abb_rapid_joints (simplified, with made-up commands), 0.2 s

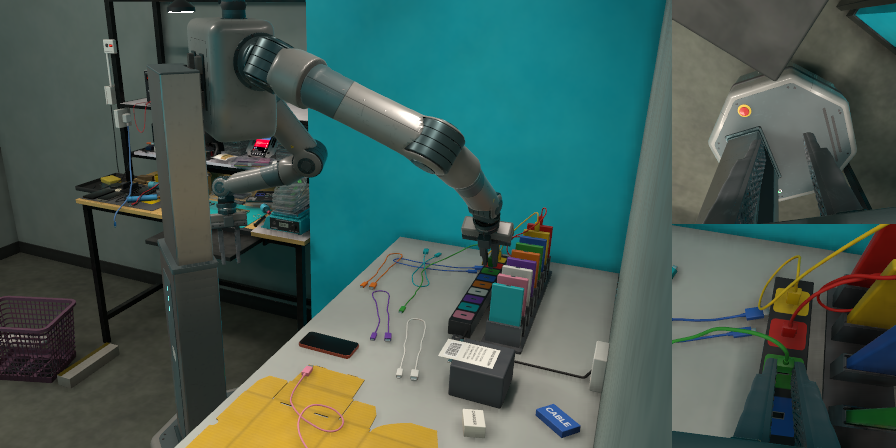R joints 60 54 -99 82 83 -23 -12, 664 -347 897, 42 36 -83, 64 -77 0, 16. L joints 40 -11 143 112 152 81 124, 85 328 736, -4 -23 -97, 99 -16 0, 40. Torso joints 938. Base. Camera -393 -1644 1605, 38 86 -35, 91 -41 0
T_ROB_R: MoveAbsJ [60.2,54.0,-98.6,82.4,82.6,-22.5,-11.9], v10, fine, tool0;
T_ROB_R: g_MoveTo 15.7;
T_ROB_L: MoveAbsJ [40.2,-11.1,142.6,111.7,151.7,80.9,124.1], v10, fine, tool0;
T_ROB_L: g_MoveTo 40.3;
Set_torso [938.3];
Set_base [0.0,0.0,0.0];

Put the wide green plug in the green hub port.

T_ROB_R: MoveAbsJ [59.5,53.3,-98.5,81.3,83.0,-22.0,-12.6], v40, fine, tool0;
T_ROB_R: g_MoveTo 0.0;
